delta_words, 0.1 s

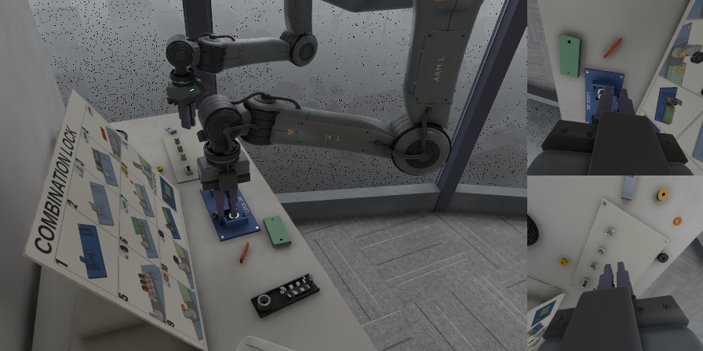R -212 505 931, -1 100 0, 50 0 87, 11. L -72 509 571, 1 100 0, -94 0 -34, 16. Base. Camera 595, 1 60 80, 100 -2 0

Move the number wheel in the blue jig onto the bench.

R right 0 L left 23 down 3 away 32 ccw 20 B500500500
